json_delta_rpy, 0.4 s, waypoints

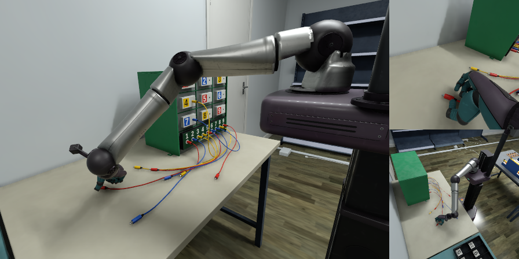R 640 339 23, 47 21 -86, 47 -88 4, 12, tips 17 28 107, 17 66 108, 6 44 74, -10 40 66, -21 39 60. Base. Camera -9 576 418, 61 -73 -31, -77 -63 -3

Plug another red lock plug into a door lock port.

{"arm": {"position": {"x": 8.6, "y": 0.9, "z": -30.3}, "rotation": {"roll": 0.1, "pitch": -0.1, "yaw": -0.8}, "thumb": {"thumb_x": -0.3, "thumb_y": -0.4, "thumb_z": 0.0}, "index": {"index_x": -0.1, "index_y": 0.2, "index_z": -0.2}, "middle": {"middle_x": 0.0, "middle_y": 0.1, "middle_z": 0.2}, "ring": {"ring_x": 0.0, "ring_y": -0.1, "ring_z": -0.2}, "little": {"little_x": 0.2, "little_y": 0.1, "little_z": 0.0}}, "base": {"forward": 0.1, "left": 0.0, "turn_left": 0.0}}
